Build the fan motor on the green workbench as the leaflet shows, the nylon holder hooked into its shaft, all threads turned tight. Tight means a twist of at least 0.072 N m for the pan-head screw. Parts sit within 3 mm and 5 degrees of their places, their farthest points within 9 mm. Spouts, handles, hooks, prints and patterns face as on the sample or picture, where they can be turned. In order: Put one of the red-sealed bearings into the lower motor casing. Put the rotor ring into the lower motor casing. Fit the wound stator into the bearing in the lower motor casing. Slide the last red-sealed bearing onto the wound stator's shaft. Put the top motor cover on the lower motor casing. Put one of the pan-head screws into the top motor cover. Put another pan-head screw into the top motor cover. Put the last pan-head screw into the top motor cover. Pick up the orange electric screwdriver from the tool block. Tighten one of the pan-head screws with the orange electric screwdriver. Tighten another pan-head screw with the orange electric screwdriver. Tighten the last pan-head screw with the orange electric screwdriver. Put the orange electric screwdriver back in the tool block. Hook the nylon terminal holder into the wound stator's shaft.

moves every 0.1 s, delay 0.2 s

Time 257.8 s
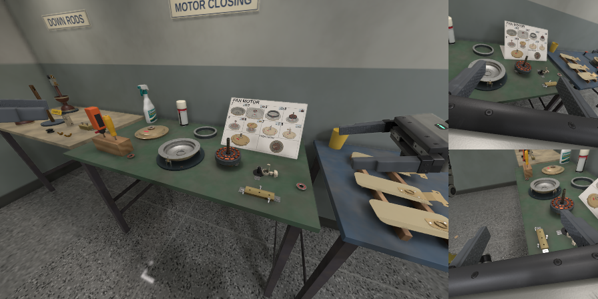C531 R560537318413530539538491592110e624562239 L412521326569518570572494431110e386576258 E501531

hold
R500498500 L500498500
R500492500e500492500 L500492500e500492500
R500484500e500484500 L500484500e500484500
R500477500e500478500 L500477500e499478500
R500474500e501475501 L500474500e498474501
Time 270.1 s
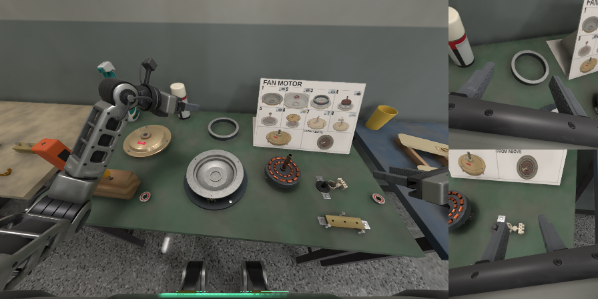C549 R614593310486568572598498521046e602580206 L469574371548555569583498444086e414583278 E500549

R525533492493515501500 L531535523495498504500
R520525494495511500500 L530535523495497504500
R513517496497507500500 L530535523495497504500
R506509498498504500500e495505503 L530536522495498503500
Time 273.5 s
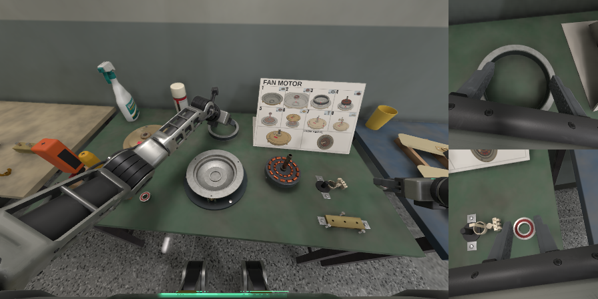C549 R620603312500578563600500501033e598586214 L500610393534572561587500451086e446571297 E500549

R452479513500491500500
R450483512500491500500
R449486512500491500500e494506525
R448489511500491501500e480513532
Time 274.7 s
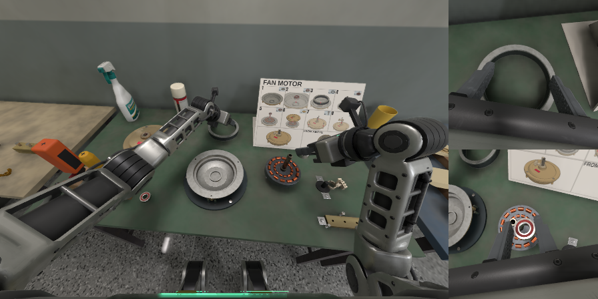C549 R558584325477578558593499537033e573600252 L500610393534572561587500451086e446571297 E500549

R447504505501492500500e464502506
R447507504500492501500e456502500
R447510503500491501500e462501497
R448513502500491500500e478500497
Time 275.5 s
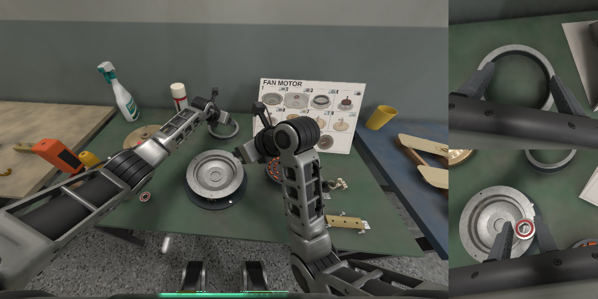C549 R508591329462578550580500560033e547601256 L500610393534572561587500451086e446571297 E500549

R475537490500493500500e510505485
R486535492500495500500e513505486
R495529496e512504488
R499518498e507502492
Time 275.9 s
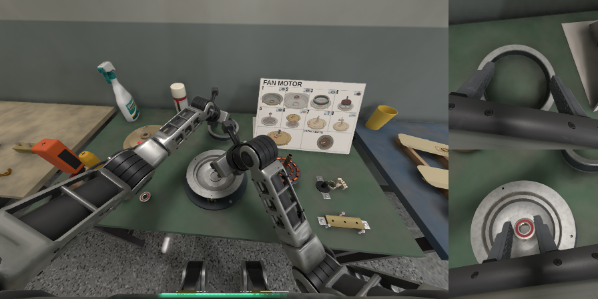C549 R492605326457578545572500569033e549602252 L500610393534572561587500451086e446571297 E500549

R500509499
R500504500
hold
hold
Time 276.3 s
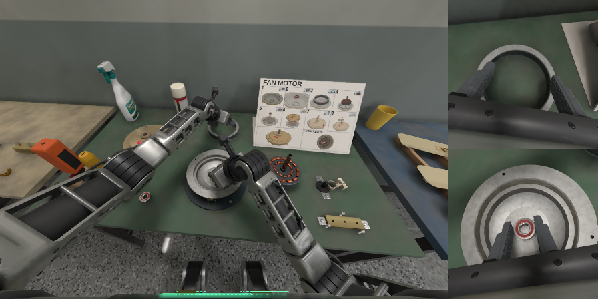C549 R490613325456578544571500571033e552603248 L500610393534572561587500451086e446571297 E500549

hold
R500499500502500502500
R500499500503500504500
R500499500506500506500
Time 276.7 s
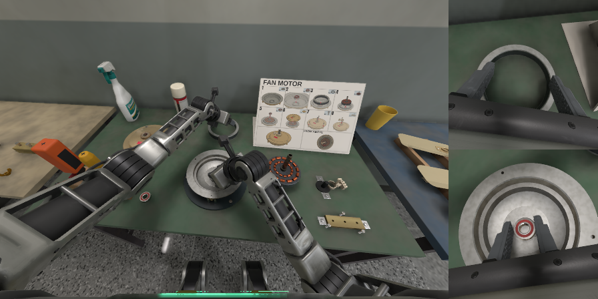C549 R490614325456578545571500571033e552603248 L500610393534572561587500451086e446571297 E500549

R500499500507500507500e505502481
R500500500506500506500
R500500500505500504500
hold
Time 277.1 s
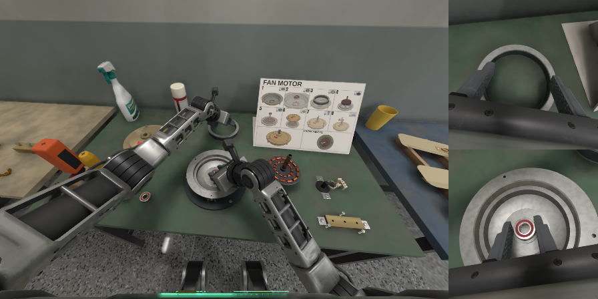C549 R490614325449569551571500571033e554604243 L500610393534572561587500451086e446571297 E500549

hold
hold
R500501500
R499504500
R499508500
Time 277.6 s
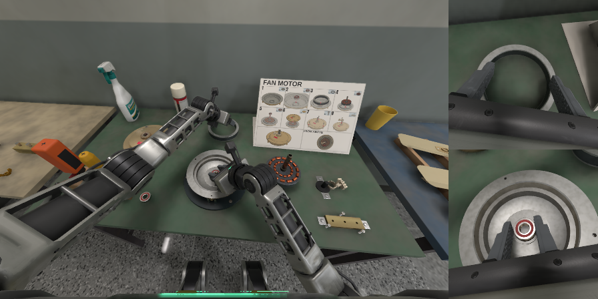C549 R490614325447566553571500571033e555604240 L500610393534572561587500451086e446571297 E500549

R500511499
R501513498
R501516498
R501515499
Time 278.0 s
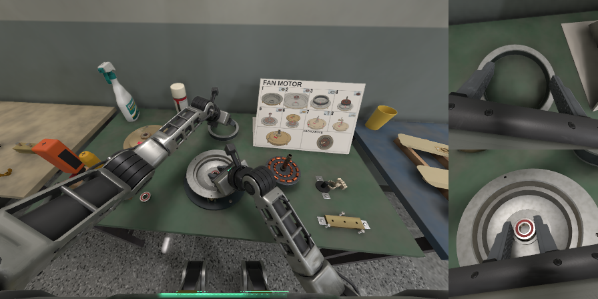C549 R490615326446565554571499571033e555604239 L500610393534572561587500451086e446571297 E500549

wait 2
R501509499
R501507500
R500504500
R500502500498500498510
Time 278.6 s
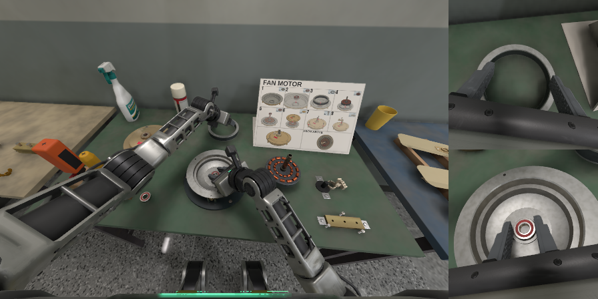C549 R490616325446565554571500571033e556604238 L500610393534572561587500451086e446571297 E500549

R500502500499500498507
hold
R500499500
hold
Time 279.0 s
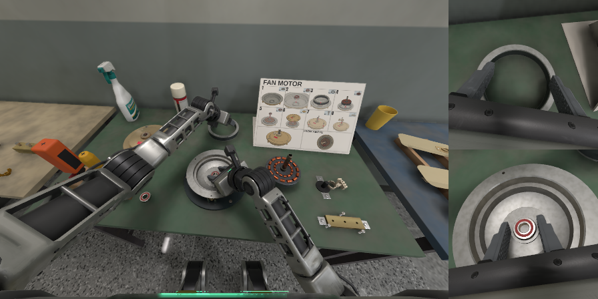C549 R490617325447566553571499571040e555604238 L500610393534572561587500451086e446571297 E500549

hold
hold
R500499500498500499500
R500498499497500498500
R500497499496500496500e499500512
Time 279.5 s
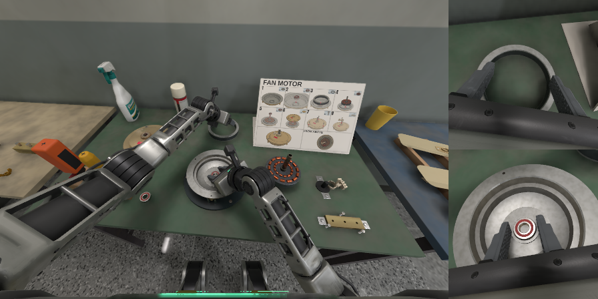C549 R490616325448567553571499571040e555604238 L500610393534572561587500451086e446571297 E500549

R500497500495500496500
R501498501496500497500
R500500501497500498500
Re501499505
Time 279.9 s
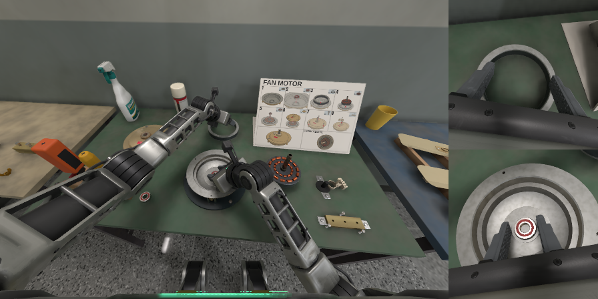C549 R490615325451572549571500571040e554604243 L500610393534572561587500451086e446571297 E500549

R499500500
hold
R500500500500500500481
hold
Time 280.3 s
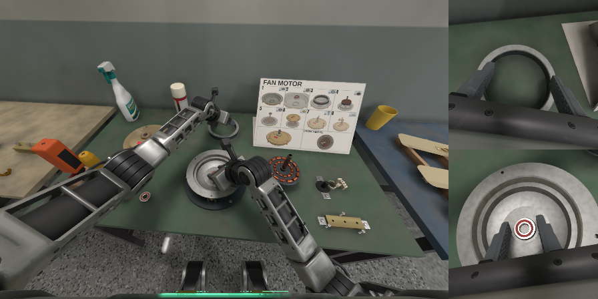C549 R490615325452574547571501571040e554604245 L500610393534572561587500451086e446571297 E500549

hold
hold
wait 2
R500503500
R500507499
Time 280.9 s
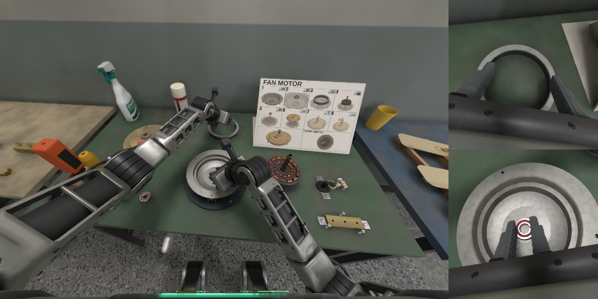C549 R490615325452574547571501571021e554604245 L500610393534572561587500451086e446571297 E500549

R500512499
R501518498
R501522498
R502525498e498501492
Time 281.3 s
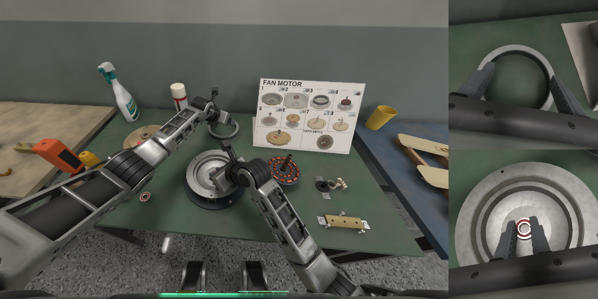C549 R490616326451573549571500571021e554604244 L500609393534572561587501451086e446571297 E500549

R502526498e496501494
hold
hold
R501520498e502500503 L499507503
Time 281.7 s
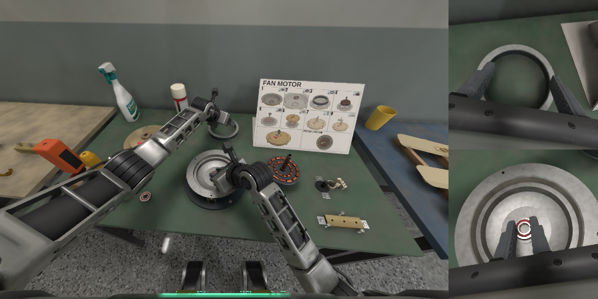C548 R490616326450570550571500571021e554604242 L500610394534572561587501451086e446571297 E500549

R501514498e504500507 L498513504
R502506497e502500507 L498520504499500499500
R504497495 L499523503
R508487491 L499518502
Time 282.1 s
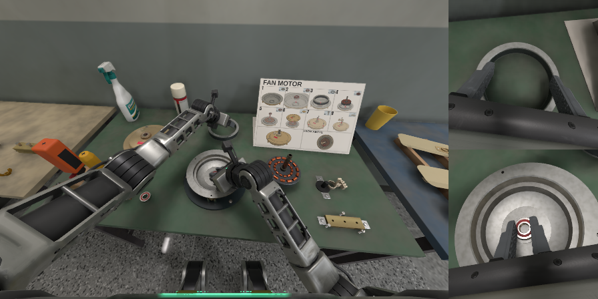C549 R490616326450571550571500571021e555604243 L499612394534572561587500451086e447571297 E500549

R513478489e499499495 L500511501500500500521
R523474491499502499500e496499493
R532472496499504499515e496500497 L500501500
R539471501499506499500e496500502
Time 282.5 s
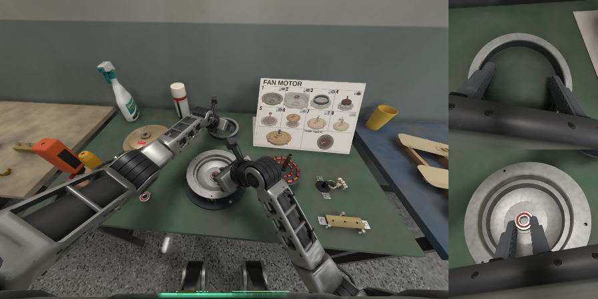C549 R494611322452574547571501571021e555604243 L499620395534572560587499451086e450571297 E500549

R545471505499507499500e493499508
R549472508499508498500e492498513
R550475509498508498500e495497518
R551477509498508499500e504496522
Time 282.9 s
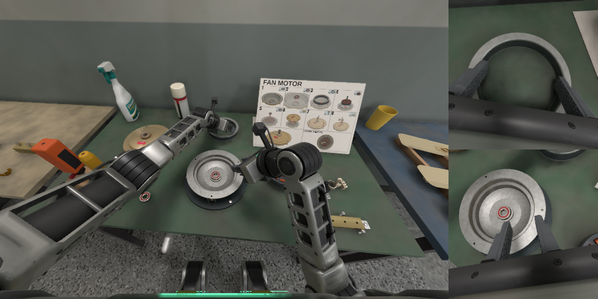C549 R513597322458575550577500564036e553604243 L499620394535572560587499451105e450571297 E500549

R552480509498508499500e512496524
R553486508498508499500e517496520
R551492508499508499500e519496514
R540498507499506499500e516498507
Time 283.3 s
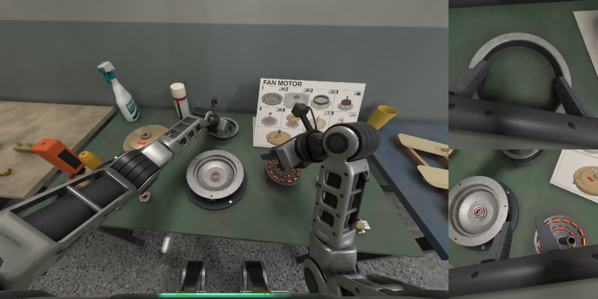C549 R535587326465578553584501554036e554602252 L499620394535572560587499451105e450571297 E500549

R527502505499504499500
R514502502
R504501500500501499500
R500501500
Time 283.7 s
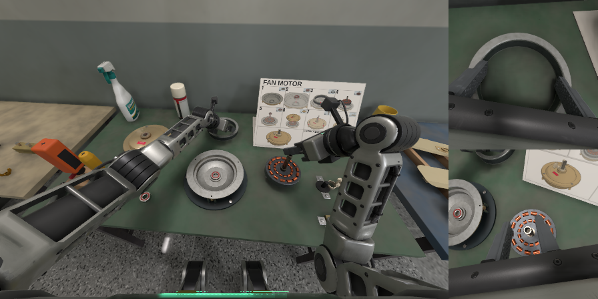C549 R551586328470579554588501547036e560601256 L499620394535572560587499451105e450571297 E500549

hold
hold
hold
L500495499500500500505
L500488496500501500500
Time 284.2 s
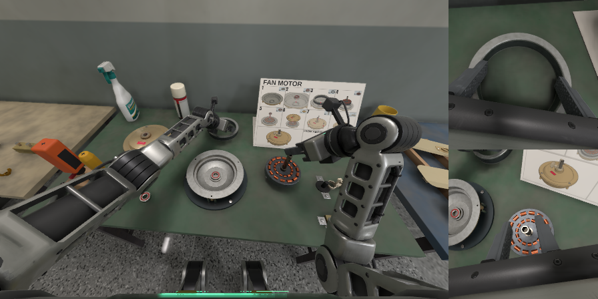C549 R551587328471579554588500547036e561601256 L499620394535572560587499451105e450571297 E500549

L500474489501503500500
L500463480501505500500
L497463468500506500500
L497468458500507499500
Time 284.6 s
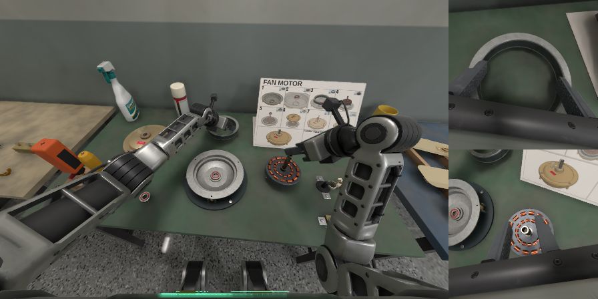C549 R551587328471579554588500547036e561601255 L499614391536572559586499448106e446573295 E500549

L496475452501508499500
L496481449501508499500
L496487448500508500500
L496491447500507500500e476514475
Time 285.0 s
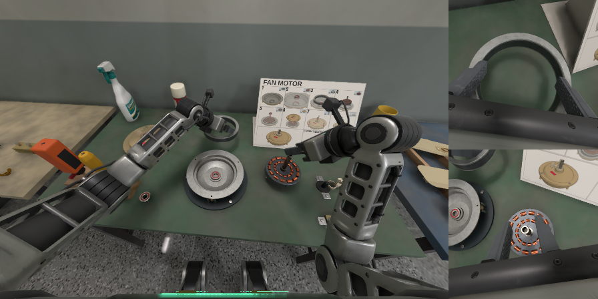C549 R551587328471579554588500547036e561601255 L497603375541572555581499441107e431580289 E500549

L496495446500507499500
L496498446500508499500
L496504447500508499500
L496508449501507499500
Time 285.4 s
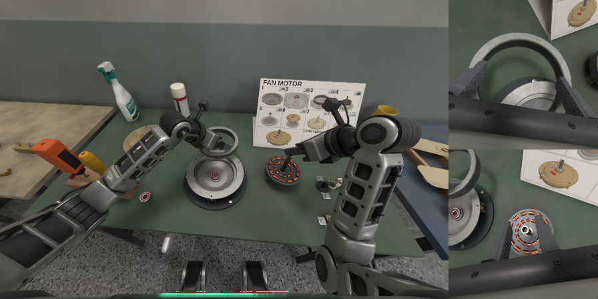C549 R551587328471579554588500547036e561601255 L495600352547573550574499433107e420586278 E500549

L497510457501506499500
L498509469500505499500
L499506483500503500500
L499502493
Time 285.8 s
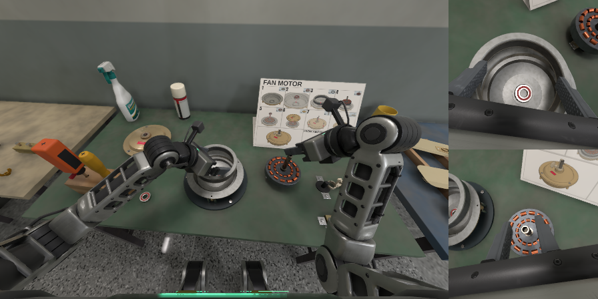C549 R551587328471579554588500547036e561601255 L493605329553572545566499425107e410589265 E500549

hold
L500498500
hold
hold
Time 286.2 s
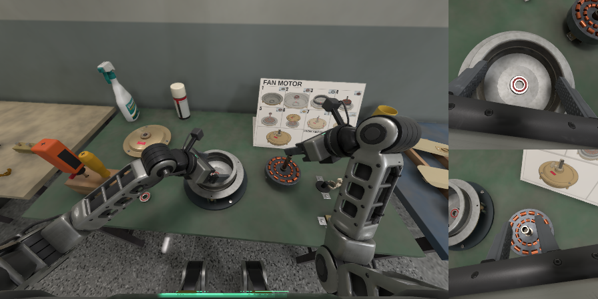C549 R551587328471579554588500547036e561601255 L493606326553572544565499424107e408589262 E500549

L500498499
L500499498
hold
L500499499
hold
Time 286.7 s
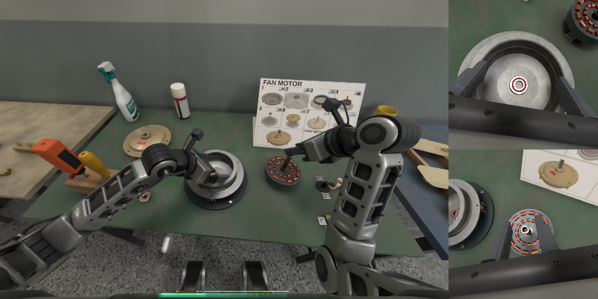C549 R551587328471579554588500547036e561601255 L493606326553573544565499424107e408589262 E500549

hold
L500498499
L500499499
L500500499
L499501499
L499502499
L499503499
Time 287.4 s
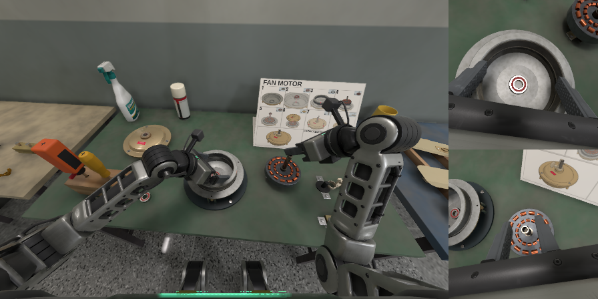C549 R551587328471579554588500547036e561601255 L493607326553572544565499424107e408590261 E500549

L500506499
L500511499
L499517498498500501500
L498522498497500502500
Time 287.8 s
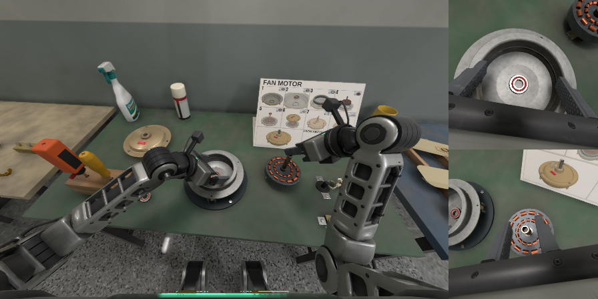C549 R551587328471579554588500547036e561601255 L493608326553572544565499424107e408590261 E500549

L498523497
L498523497497500503500
L498520497
hold
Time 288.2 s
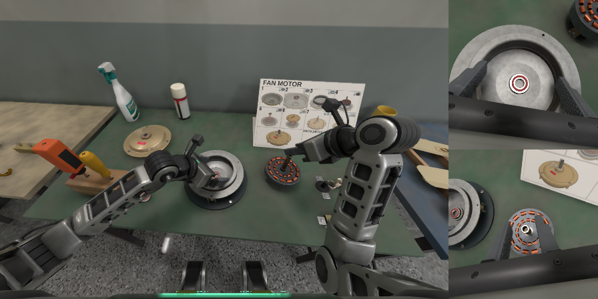C549 R551587328471579554588500547036e561601256 L493611326554571545564499424106e408590260 E500549

hold
L498516497497500503500
L499512498
L499509498498500502500
L499505499499500501490
L499505499499500501490
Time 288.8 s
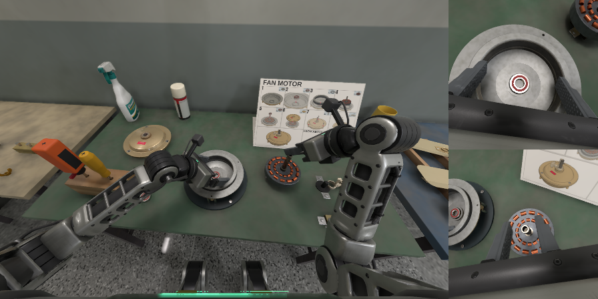C549 R551587328471579554588500547036e561601255 L493611326554571545564499424107e408590260 E500549

L500502500499500501489
hold
L500501499
hold
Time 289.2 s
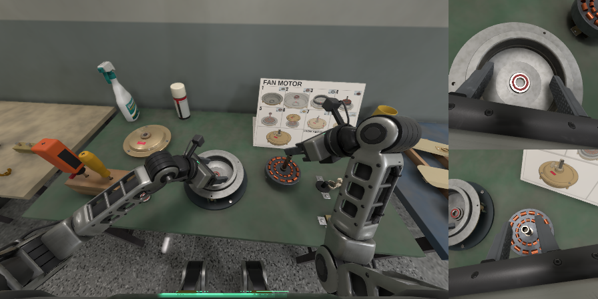C549 R551587328471579554588500547036e561601256 L493612326553572544564499424086e408590259 E500549

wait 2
R499505500 L496496497
R499510501 L492489494
R499517501500499500500 L488481492500498500500
R498522501 L486475493500495500500
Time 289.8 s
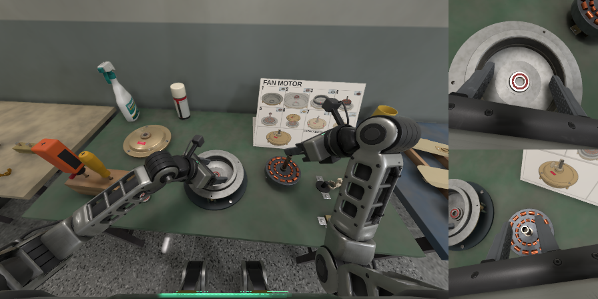C549 R551587328471579554588500547036e561601255 L493612325553573544564499424086e407590259 E500549

R499523500 L487472499499489500500
R499521500 L489470506499484501460
R500515500 L488471509499482501500
R500508500500500500464 L484473510499481501500
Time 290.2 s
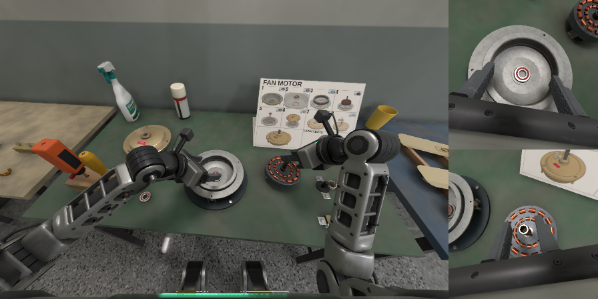C549 R550596329471579554588500548036e560603248 L487601323549573548571498429086e404588259 E500549

L479478509499481501500
L474484507499481501500
R500500500 L469494503498481501500e491493503
L467502500498481501500e479487500
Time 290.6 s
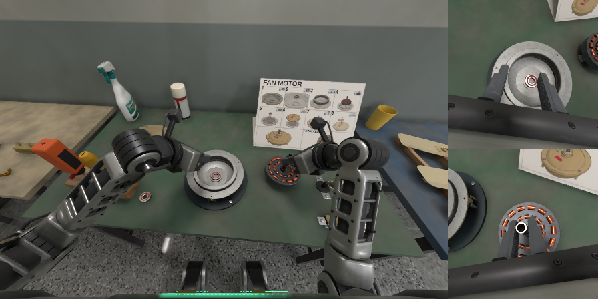C549 R550600329471579554588500547014e559604244 L480589326533574558588499452046e409588265 E500549

L467509497498481501500e474484496
L468514494498481501500e476485492
L469517493498481501500e480489489
L471518491498481500500e482489490
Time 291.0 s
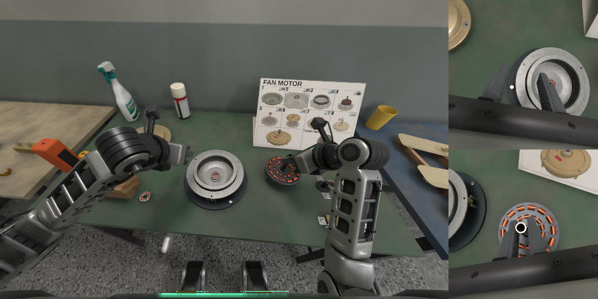C549 R550600329471579554588500547014e559604244 L466589327514576563598499479046e402584265 E500549

L473519490499481500500e480483495
L474520489499481500500e477474502
L474520488498480500500e477470507
L474520486498480500500e483471509
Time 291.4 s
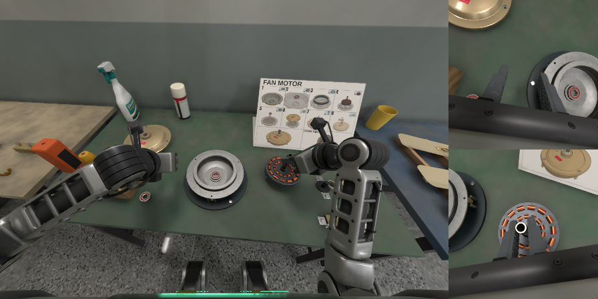C549 R550600329471579554588500547014e559604244 L453597323496578563600499508046e393578261 E500549

L474520485498481499500e488475506
L475520483498481499500e491483502
L477518481498481499500e494490500
L479516480498482499500e496495497
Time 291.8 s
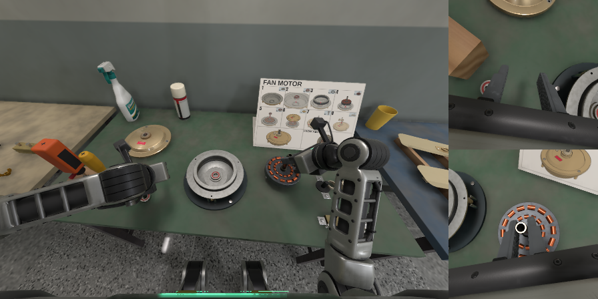C549 R550600329471579554588500547014e559604244 L441606317478579557593499537046e385565264 E500549

L484512483498485499500e497498496
L490508488499490500500e499500497
L495504494500495500500
hold
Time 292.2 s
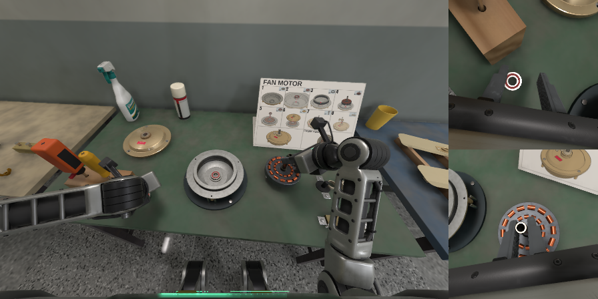C549 R550600329471579554588500547014e559604244 L433612309465581548580499559046e382562263 E500549

hold
hold
R500496500
R500491500
R499481500e505498514
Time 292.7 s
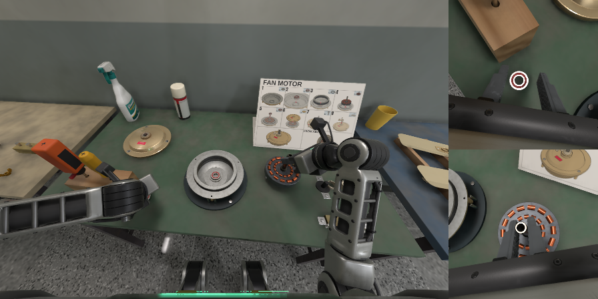C549 R550600329471579554588500547014e559604244 L431614308463581546578499563046e382563262 E500549

R496472499501499500500
R486467498502496500500
R472469498502493501500
R458473498502490501500
